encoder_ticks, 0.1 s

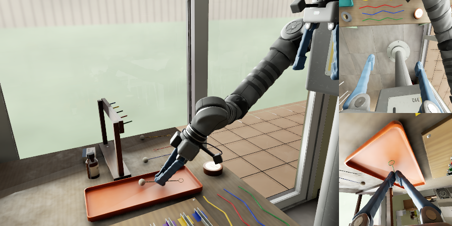R joints 43 12 -38 80 143 116 24, 699 -211 30, 48 -33 -81, 56 83 -1, 1. L joints 118 20 -85 116 -96 111 -140, 340 6 337, 0 0 -100, -35 -94 0, 124. Camera 1022 368 470, -50 -80 -33, -84 54 -4
2541,2188,1620,2960,3673,3365,2325,1,3388,2280,1078,3363,951,3314,458,124

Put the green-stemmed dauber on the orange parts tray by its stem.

2578,2206,1599,2985,3677,3430,2297,26,3388,2280,1078,3363,951,3314,458,124
